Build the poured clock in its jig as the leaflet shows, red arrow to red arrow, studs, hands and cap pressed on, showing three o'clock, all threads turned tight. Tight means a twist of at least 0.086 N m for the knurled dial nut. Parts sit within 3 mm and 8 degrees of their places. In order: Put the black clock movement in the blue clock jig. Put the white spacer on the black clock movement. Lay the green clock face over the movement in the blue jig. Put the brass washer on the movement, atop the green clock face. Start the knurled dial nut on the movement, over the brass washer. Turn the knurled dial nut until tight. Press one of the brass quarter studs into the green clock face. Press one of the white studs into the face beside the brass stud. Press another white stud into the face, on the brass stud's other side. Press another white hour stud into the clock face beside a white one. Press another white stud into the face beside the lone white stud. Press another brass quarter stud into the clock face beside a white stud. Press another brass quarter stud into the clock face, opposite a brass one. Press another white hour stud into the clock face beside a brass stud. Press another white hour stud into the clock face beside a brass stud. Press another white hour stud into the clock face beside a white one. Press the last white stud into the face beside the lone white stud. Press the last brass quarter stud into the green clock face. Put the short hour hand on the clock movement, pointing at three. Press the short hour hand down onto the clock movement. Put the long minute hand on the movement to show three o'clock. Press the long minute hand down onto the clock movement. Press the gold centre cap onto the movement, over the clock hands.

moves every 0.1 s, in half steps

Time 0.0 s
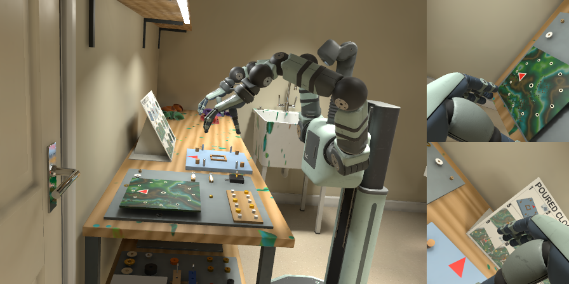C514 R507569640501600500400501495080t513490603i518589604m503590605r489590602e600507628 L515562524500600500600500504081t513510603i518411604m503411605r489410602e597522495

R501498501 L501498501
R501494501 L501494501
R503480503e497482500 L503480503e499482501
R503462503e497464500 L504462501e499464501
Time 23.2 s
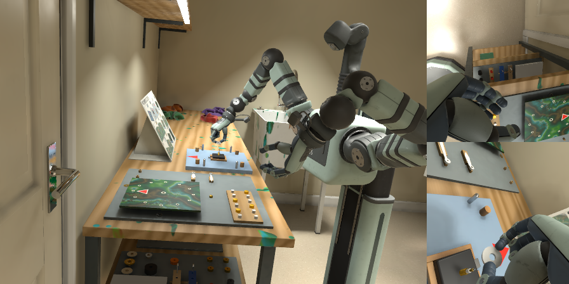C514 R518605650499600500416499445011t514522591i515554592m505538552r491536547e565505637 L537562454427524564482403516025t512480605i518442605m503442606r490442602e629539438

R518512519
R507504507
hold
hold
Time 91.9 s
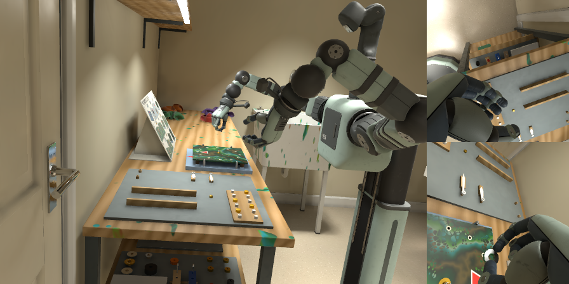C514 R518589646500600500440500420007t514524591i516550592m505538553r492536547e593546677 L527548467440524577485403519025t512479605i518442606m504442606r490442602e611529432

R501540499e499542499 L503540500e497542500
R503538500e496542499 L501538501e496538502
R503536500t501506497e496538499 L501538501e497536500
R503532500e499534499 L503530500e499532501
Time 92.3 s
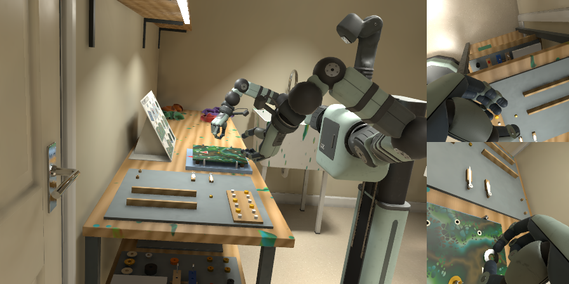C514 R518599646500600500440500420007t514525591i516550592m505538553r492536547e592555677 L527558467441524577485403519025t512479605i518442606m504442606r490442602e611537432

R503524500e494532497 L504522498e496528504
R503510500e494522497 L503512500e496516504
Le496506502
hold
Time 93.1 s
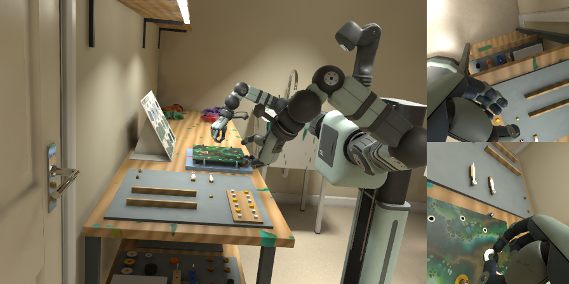C514 R518602646501600500440501420007t514525591i516550592m505538553r492536547e592559676 L527561467440524577485403519025t512479605i518442606m504442606r490442602e611542433

R501520520492498474500e452482475
R502524521491498468500e442472466
R502520521491498471500e441464460
R504510514495498482500e460470469
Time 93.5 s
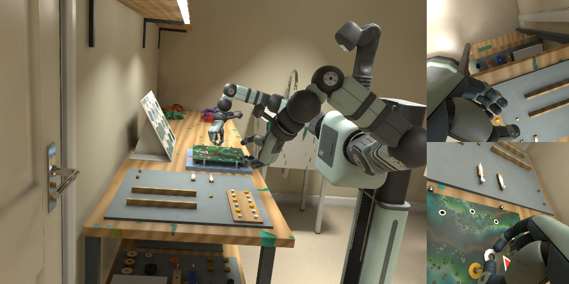C514 R518607650522597494442508419007t515525591i516550592m505538553r492536547e581554670 L527561467440525577485403519025t512479605i518442606m504442606r490442602e611542433

R505500507500500494500
hold
hold
hold
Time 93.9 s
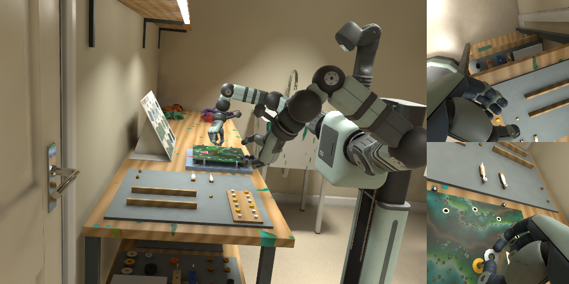C514 R519607651525597494442509419007t515525591i516550592m505538553r492536547e580552669 L527561467440524577485403519025t512479605i518442606m504442606r490442602e611542433

hold
R500500497
R501500496
hold
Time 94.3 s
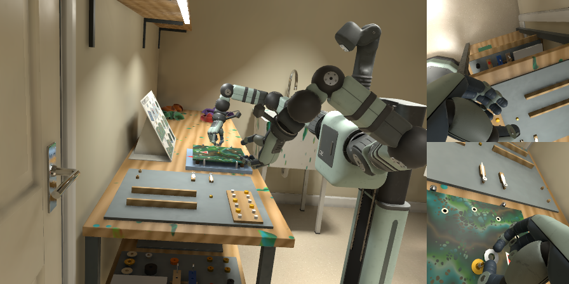C514 R519607651525597494442510419007t515525591i516550592m505538553r492536547e579552669 L527561467440524577485403519025t512479605i518442606m504442606r490442602e611542433

hold
hold
R503510503499500499500
R504520504497500497500t502506497i500494497
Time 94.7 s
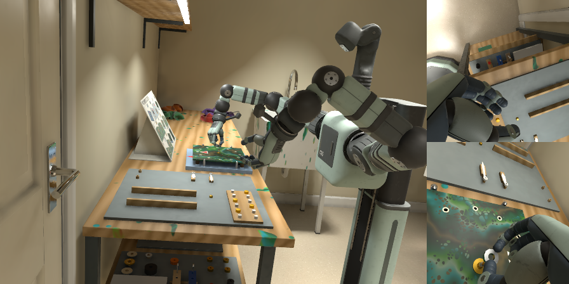C514 R519609651526596493442509419007t515525591i516550592m505538553r492536547e579552668 L527561467440524577485403519025t512479605i518442606m504442606r490442602e611542433

R503522503497500497500
R503522503
R501522501e500500500
R503518500
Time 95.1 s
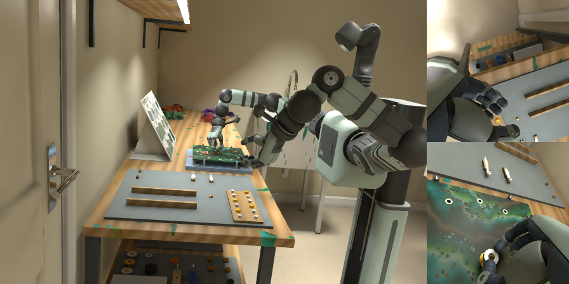C514 R519614651527596492442509419007t516524591i515550592m505538553r492536547e579554669 L527561467440524577485403519025t512479605i518442606m504442606r490442602e611542433

R503512500
R503508500
hold
R501502499
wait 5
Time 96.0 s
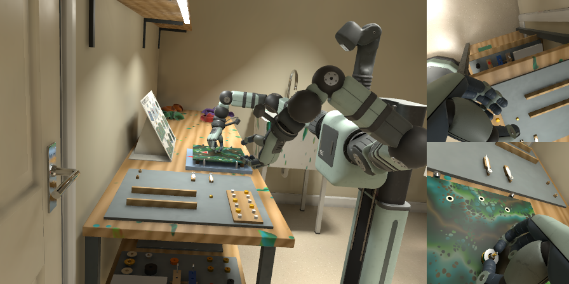C514 R519615651526596492442509419007t516524591i515550591m505538553r492536547e579554669 L527561467440524577485403519025t512479605i518442606m504442606r490442602e611542433

R503502503503522503500e536502522
R504502504506548508500t500508496i501493496
R507502504506574511500
R507502507506594511500
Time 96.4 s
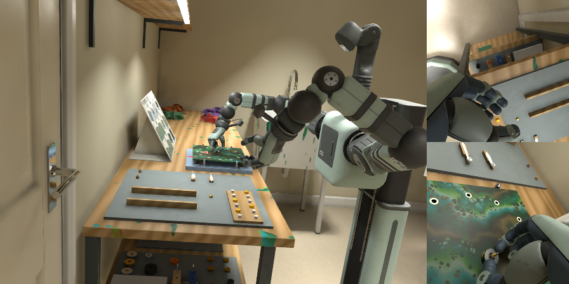C514 R519615651519598488419509442007t516524591i515550591m505538553r492536547e593557677 L527561467440524577485403519025t512479605i518442606m504442606r490442602e611542433

R506502505508602510500
R506500503509604508500
R506500500512600505500
R506502500511596502500
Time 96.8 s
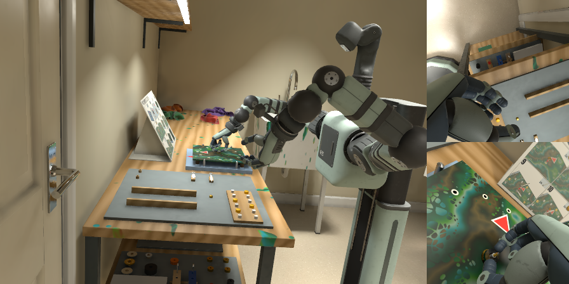C514 R519615652503599487401505515007t515525591i515550591m505538553r492536547e603561680 L527561467440524577485403519025t512479605i518442606m504442606r490442602e611542433

R506500500510578501500
R503500500508558500500
R503502500506548500500
R503502497504546498500e439454466
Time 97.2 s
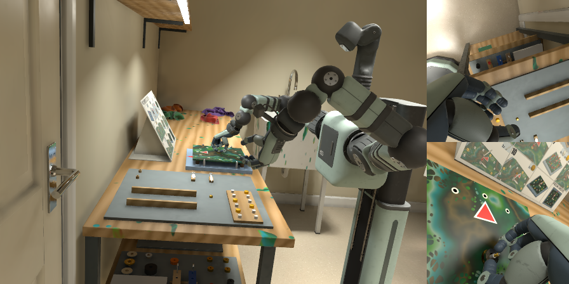C514 R520615652498600493420503560007t515525590i515551591m505538553r492536547e592555676 L527561467440524577485403519025t512479605i518442606m504442606r490442602e611542433

R503502497506550497500e431420448
R503502500508562494500e418398420
R504500501508572494500e414402398
R504500501507582495500e416420384
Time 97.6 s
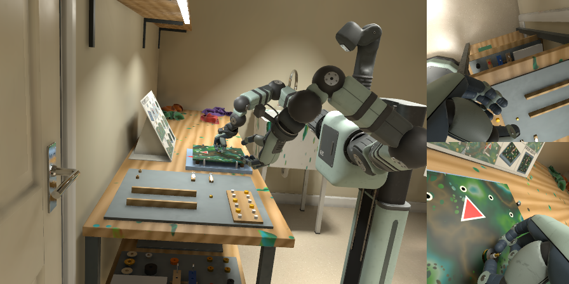C514 R520615652499600498454502589007t515525590i515551591m505538553r492536547e576536661 L527561467440524576485403519025t512479605i518442606m504442606r490442602e611542433

R504500501503592497500e422444375
R504500501501600499500e432468376
R504500501500602500500e439490383
R503500500500602500500e445512391
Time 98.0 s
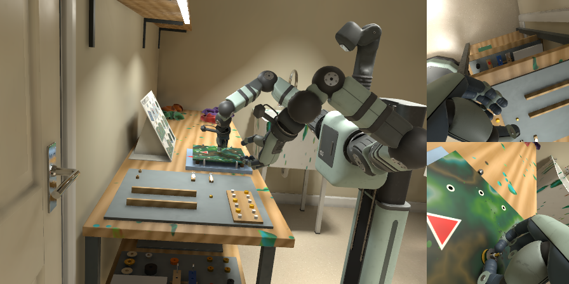C514 R521615652500600500526500597007t515525590i515551591m505538553r492536547e562528635 L527561467440524577485403519025t512479605i518442606m504442606r490442602e611542433

R503500497500602500500e448534402
R501500499500600500500e452554413
R501500499499598501500e458564427
R500500497499588501500e469566451
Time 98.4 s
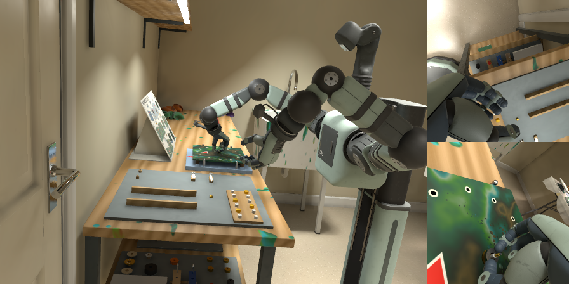C514 R521615651500600501586500551006t515525590i515550591m505538553r492536547e552537616 L527561467440524577485403519025t512479605i518442606m504442606r490442602e611542433

R501500499497568500500
R503498497497546500500
hold
hold
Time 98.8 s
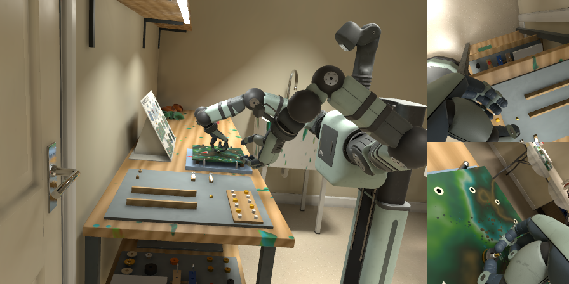C514 R520615651500600500598500518006t515525591i515551591m505538553r492536547e549545614 L527561467440524577485403519025t512479605i518442606m504442606r490442602e611542433

R504500501500500500500
hold
R501498501500502500500t500504498i501495498
R500496500500504500500t500501500i500499500
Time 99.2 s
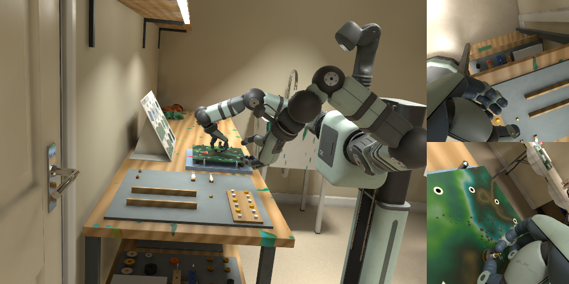C514 R520615651500600500599500517006t515525591i515551591m505538553r492536547e549546614 L527561467440524577485403519025t512479605i518442606m504442606r490442602e611542433

Rt500499500i500501500
R500498500500494500500
R501498501500478500500t500498500i500501499
R504500501500460500500t500498500i500501499
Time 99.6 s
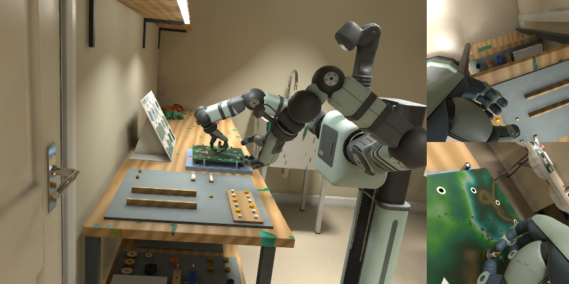C514 R520615651500600501597500523008t515524590i515553592m505538553r492536547e549545613 L527561467440524577485403519025t512479605i518442606m504442606r490442602e611542433

R506500505500438500500t500496500i500503499
R507500507500414500500t500497500i500503499e529422518
R505498507500398500500i500504500m500499503r500499503
R502498504500390500500m500500505r500498505
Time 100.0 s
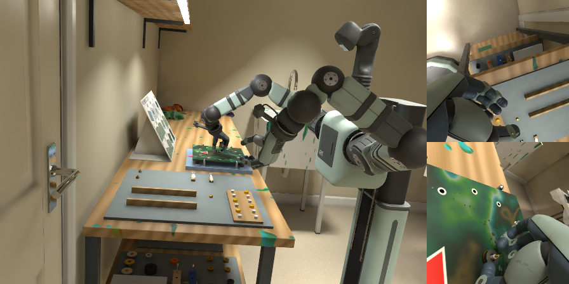C514 R520615651500600500566500575013t515521590i515556591m505538554r492536547e556529617 L527561467441524577485403519025t512479605i518442606m504442606r490442602e611542433

R500498503501388501500t499500500m500500505r500498506
R499500504501388501500m500500505r500499505
R500500506501388501500i499500500m500499504r500500504
R500500506500388500500m500499503
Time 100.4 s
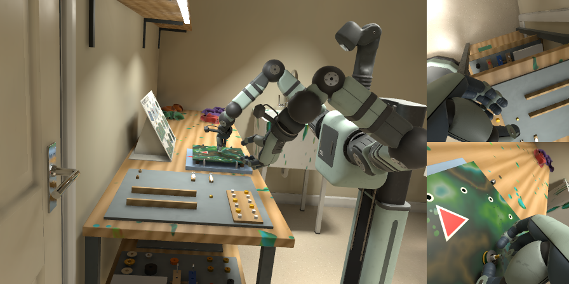C514 R520615652501600500486500599013t514521590i515558591m505537560r492534554e567514622 L527561467440524577485403519025t512479605i518442606m504442606r490442602e611542433

R499500504500390500500
R499500504501396501500m500500501
R500498506501400501500
R502498504500402500500
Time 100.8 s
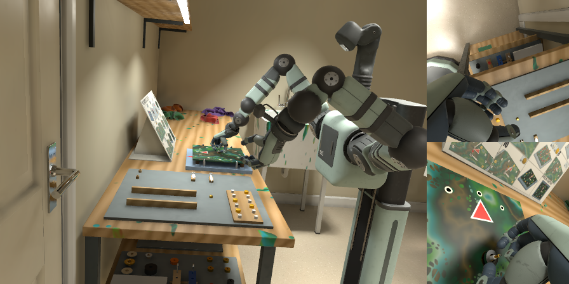C514 R520615652501600500419500559013t514521590i514558591m505537562r492534555e580509638 L527561467440524577485403519025t512479605i518442606m504442606r490442602e611542433

R500500503500402500500
R497500503500398500500
R499502501500390500500
R500500500500386500500
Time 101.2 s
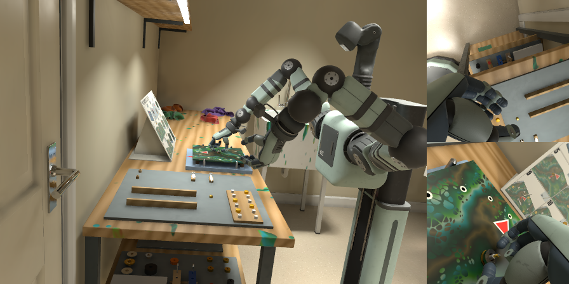C514 R519615651501600500401501485013t514521590i514558591m505537562r492534555e591515655 L527561467440524577485403519025t512479605i518442606m504442606r490442602e611542433

R500500500500386500500
R503500500500386500500
R504500498500386500500
R503500497500388500500
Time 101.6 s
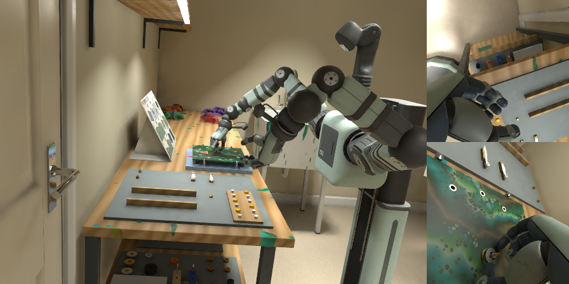C514 R519615651500600500448500415013t514521590i514558591m505537562r492534555e583524658 L527561467440524577485403519025t512479605i518442606m504442606r490442602e611542433

R503500497500388500500t500501500
R506500497501404499500t500504500i500496500
R507500498501428499500t501505500 L503498500
R504500498500458500500i501496500
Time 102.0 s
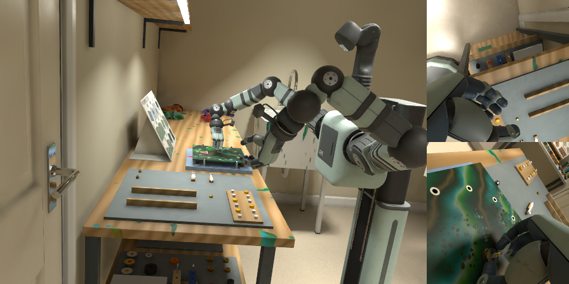C514 R519615651500600500517500401009t514524591i515555591m505537562r492534555e572535656 L527561467440524577485403519025t512479605i518442606m504442606r490442602e611542433

Ri500495500
Rt499500500
Rt499496500i500495500
Rt500500499i500498499
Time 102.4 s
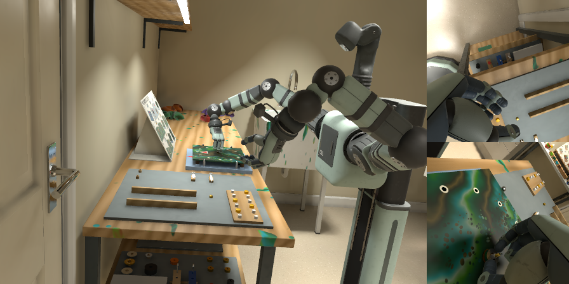C514 R519615651500600500524500403006t514525591i515552592m505537562r492534555e571537655 L527561467440524577485403519025t512479605i518442606m504442606r490442602e611542433

R503500500500500500500t501503498i501498498m500500498r500500498
Rm500500497
Rt500504499i500497499r500500497
Rt500504499i500496499m500500497
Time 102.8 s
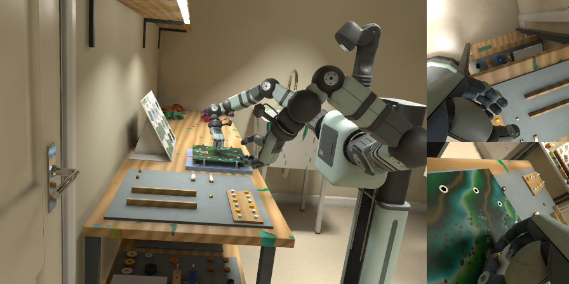C514 R519616651500600500524500403006t514525590i515551591m505537559r492534553e571537655 L527561467440524577485403519025t512479605i518442606m504442606r490442602e611542433

Ri500495499r500500498
Rt501506498i501494498m500500497r500501498
Rt501507497i501493497
hold
Rt501509496i502492496m500500498r500500498
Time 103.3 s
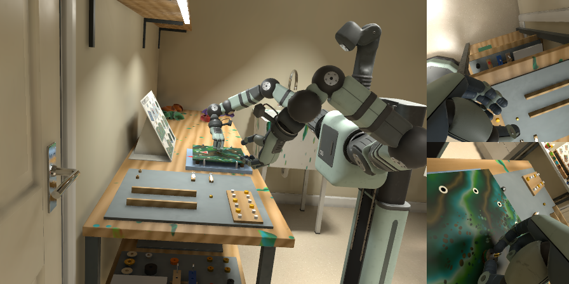C514 R519615651500600500524500403006t514525591i515551591m505537556r492535550e571536655 L527561467440524577485403519025t512479605i518442606m504442606r490442602e611542433

hold
hold
Rm500501498r500501498
hold
hold
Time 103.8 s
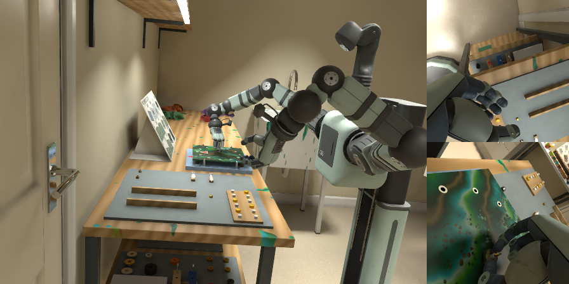C514 R519615651500600500524500403006t514525591i516551591m505538553r492536547e571536655 L527561467440524577485403519025t512479605i518442606m504442606r490442602e611542433

hold
hold
hold
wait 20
Rt502509496i500492497
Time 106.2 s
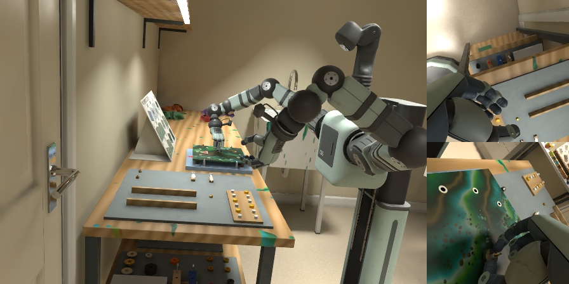C514 R519615651500600500524500403006t514525591i516551591m505538553r492536547e571536655 L527561467440524577485403519025t512479605i518442606m504442606r490442602e611542433

hold
hold
hold
hold
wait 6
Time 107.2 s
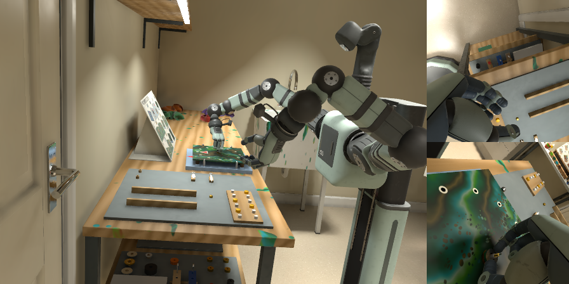C514 R519615651500600500524500403006t514525591i515550592m505538553r492536547e571536655 L527561467440524577485403519025t512479605i518442606m504442606r490442602e611542433

hold
hold
hold
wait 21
R501500501500522500500
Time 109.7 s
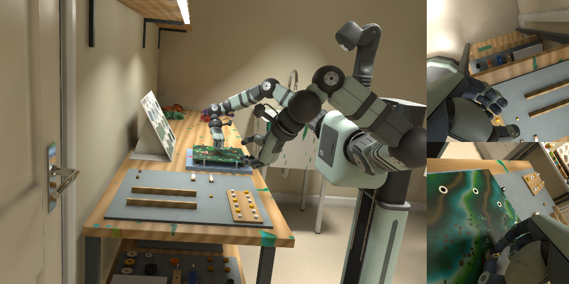C514 R519615651500600500524500403006t514525591i515550592m505538553r492536547e571536655 L527561467440524577485403519025t512479605i518442606m504442606r490442602e611542433

R500500503500548500500
R500500503500574500500
R502500504499594501500e557450517
R502498504499604501500
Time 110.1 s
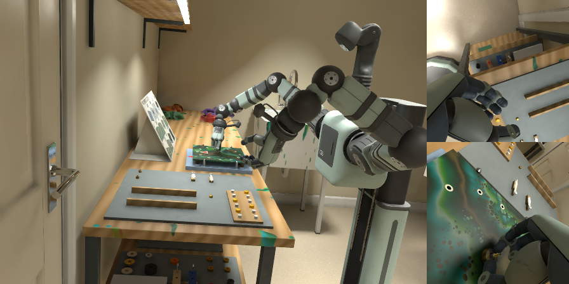C514 R519615651500600500471500404006t514525591i515550592m505538553r492536547e579528658 L527561467440524577485403519025t512479605i518442606m504442606r490442602e611542433

R502498504500604500500
R502500504500604500500
R500500503500604500500
R500500503500604500500
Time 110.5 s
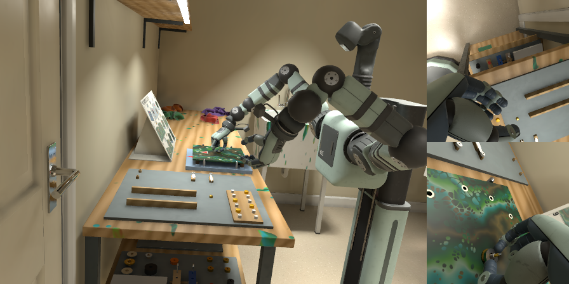C514 R519615652501600500411500454006t514525591i515550592m505538553r492536547e590518658 L527561467440524577485403519025t512479605i518442606m504442606r490442602e611542433

R500500503501604501500e504468469
R501500501501602501500
R501500501499600501500
R501500501499598501500
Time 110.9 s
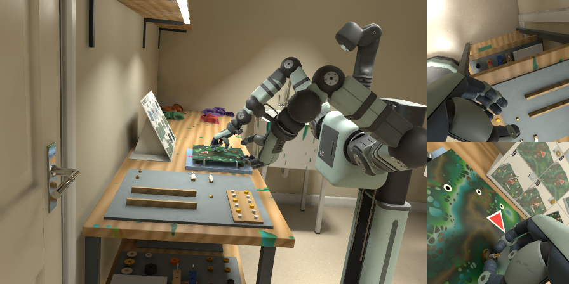C514 R520615652501600500404501529006t515525591i515550592m505538553r492536547e587511648 L527561467440524577485403519025t512479605i518442606m504442606r490442602e610542433

R500500500500598500500
R500500500500602500500
R501500499499604501500
R500500497499606501500
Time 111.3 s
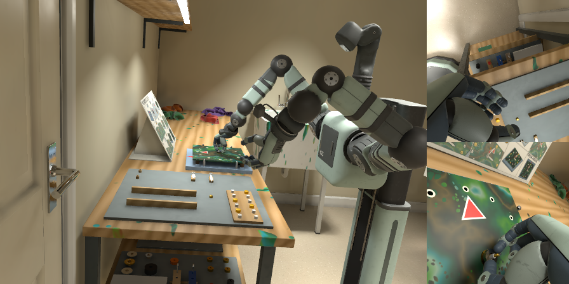C514 R520615652500600500451500587006t514525591i515550592m505538553r492536547e573511628 L527561467440524577485403519025t512479605i518442606m504442606r490442602e611542433

R500500497499606501500
R501500496499604501500
R500500497497606500500
R500500497497606500500
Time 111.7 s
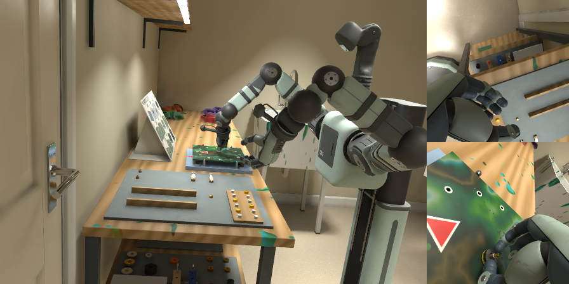C514 R521615652500600501528499596006t514525591i515550592m505538553r492536547e562521619 L527561467440524577485403519025t512479605i518442606m504442606r490442602e611542433

R500500497497606500500
R500500497497606500500
R498500496497604500500e458592472
R497500494496586502500
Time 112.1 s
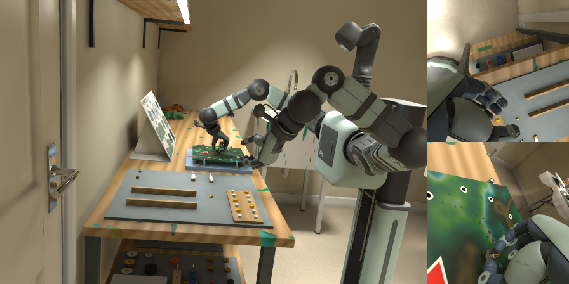C514 R521615651501600501584499555006t514525591i515550592m505538553r492536547e552538614 L527561467440524577485403519025t512479605i518442606m504442606r490442602e611542433

R498500496496562502500
R498500496499536501500
R499500499
hold
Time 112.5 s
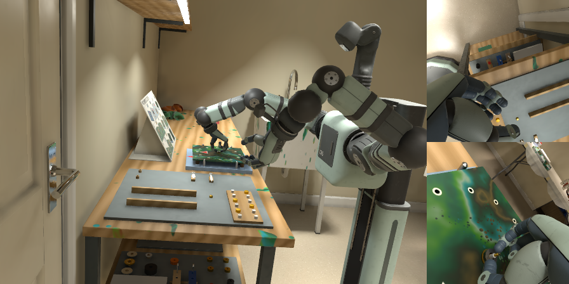C514 R520615651501600502599499517006t515525591i515550592m505538553r492536547e549545613 L527561467440524577485403519025t512479605i518442606m504442606r490442602e611542433

hold
R500500500496502502500t501508496i501494497
R500500500496504502500t500503498i500497499
R500500500497496500500t500499500i500501500
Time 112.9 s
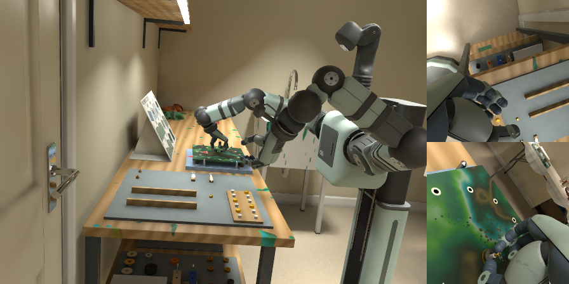C514 R520615651500600501599500515006t515525591i515551592m505538553r492536547e549545614 L527561467440524577485403519025t512479605i518442606m504442606r490442602e611542433

R500500500500484500500
R501500501499466501500t500498500i500501500
R503500503499448501500t500498500i500501500
R505500507500424500500t500497500i500502500
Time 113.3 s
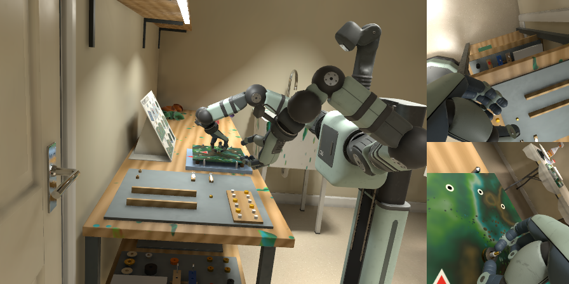C514 R520615651500600500592500539009t515524591i515553592m505538553r492536547e551540614 L527561467440524577485403519025t512479605i518442606m504442606r490442602e611542433

R505500507501402499500t499496500i499506499m500499502r500499502
R502500504500390500500t499498500m500499505r500499504
R499498504501388501500i500503500m500499506r500499504e547424510
R500498506501390501500t500501500m500500506r500499505
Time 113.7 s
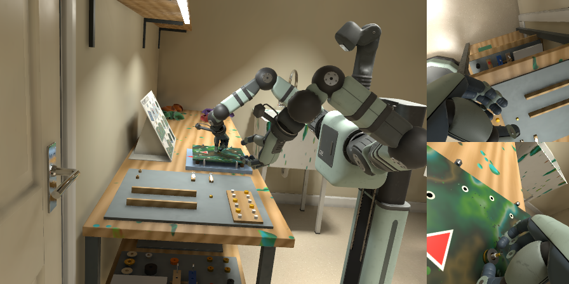C514 R520615652500600500536500593014t514521591i514558592m505536557r492535550e560522618 L527561467440524577485403519025t512479605i518442606m504442606r490442602e611542433

R502498504501390501500i500499500m500500504r500499504
R500500506500390500500m500500503r500499503
R499500504500390500500r500500502
R499500504501394501500
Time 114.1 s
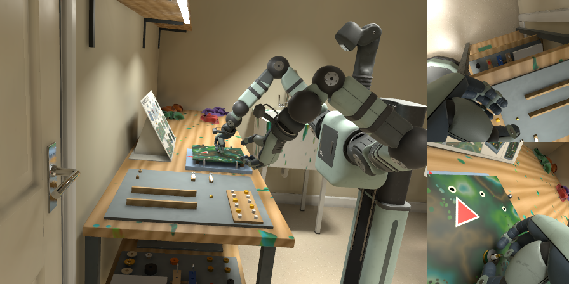C514 R520615652501600500454501589012t514522591i514557592m505536562r492534555e572511626 L527561467440524577485403519025t512479605i518442606m504442606r490442602e611542433

R502500504501398501500
R500500503500400500500
R499498504500402500500
R499498504500400500500
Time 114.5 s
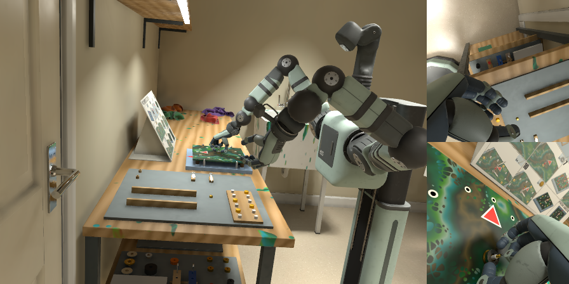C514 R519615652501600500406501533012t514522591i514557592m505536562r492534555e585510645 L527561467440524577485403519025t512479605i518442606m504442606r490442602e611542433

R499500501500394500500
R499500501500390500500
R500500500500388500500
R501500499500388500500
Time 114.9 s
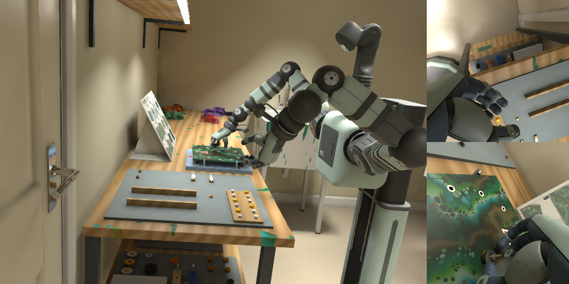C514 R519615651501600500411500454012t514522591i514557592m505536562r492534555e589518657 L527561467440524577485403519025t512479605i518442606m504442606r490442602e611542433

R503500497500388500500
R503500497500388500500
R504502496500388500500
R506502497500402500500t501503500i501496500
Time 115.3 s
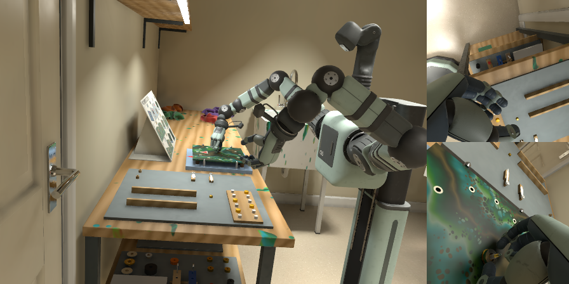C514 R519616651500600500477500403012t514522591i514557592m505536562r492534555e578529658 L527561467440524577485403519025t512479605i518442606m504442606r490442602e611542433

R504502498500424500500t501505500i501495500
R504500498500452500500i501495500
R504500498t500499500i500495500
R504500498t499497500i500495500
